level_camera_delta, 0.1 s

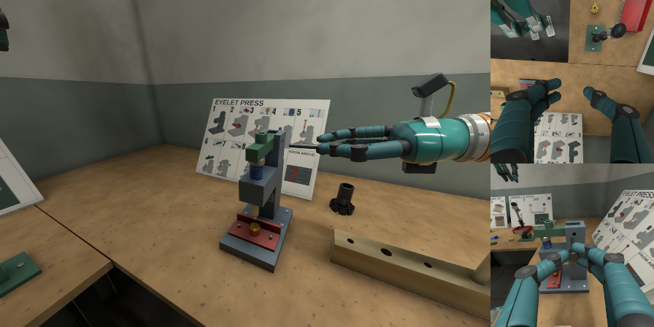R 139 81 267, -89 19 42, 43 0 90, 6, tips 0 -13 145, 12 8 146, -12 13 147. L -278 -58 200, 2 100 1, -90 1 43, 33, tips 0 25 145, 12 -24 147, -12 -25 147. Base. Head 11 23. Camera 280, 0 39 92, 100 0 0

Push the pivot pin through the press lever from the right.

R497500503501502502494t500510496i500497499m500488495 L500500500500500500501t500500500i500500500m500500500 B500500500
